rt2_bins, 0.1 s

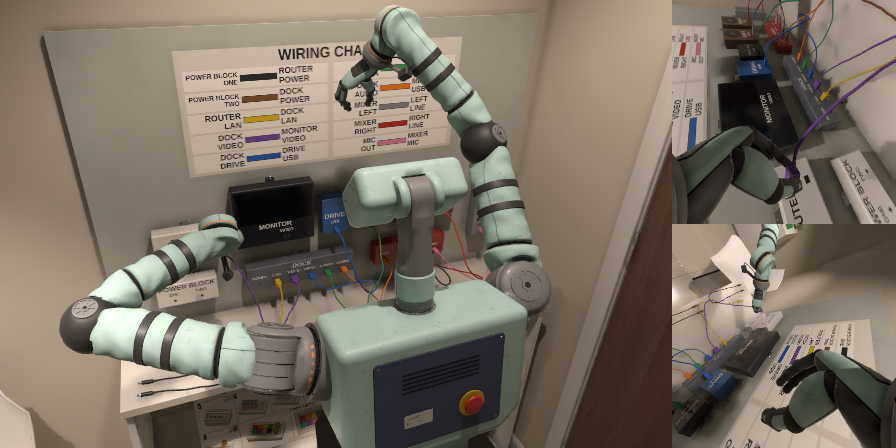R 525 -80 620, 45 -30 -84, 28 94 -19, 31, tips 13 17 105, 17 61 105, 4 61 105. L 534 264 293, 61 43 -67, -57 82 0, 7, tips 12 -26 104, 14 -54 105, 5 -37 53. Base. Camera -511 346 921, 82 -30 -48, -34 -94 1

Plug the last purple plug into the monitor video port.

0 128 128 128 128 128 128 158 128 128 128 128 128 128 128 128 128 128 112 135 128 127 117 255 128 129 129 128 127 129 128 128 128 128 128 128
